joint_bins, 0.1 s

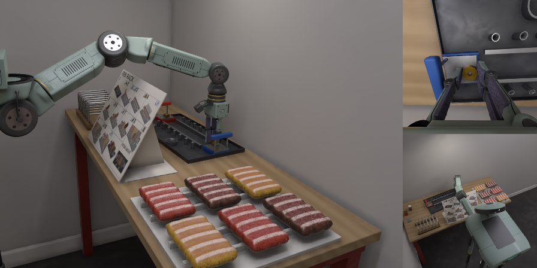R joints -18 123 137 61 36 74 156, 874 -29 39, 0 0 -100, -6 100 0, 28. Torso joints 613. Base. Camera 272 -1135 505, 42 84 -34, 90 -43 5

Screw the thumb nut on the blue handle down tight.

128 128 128 128 128 128 128 89 128 128 128 128
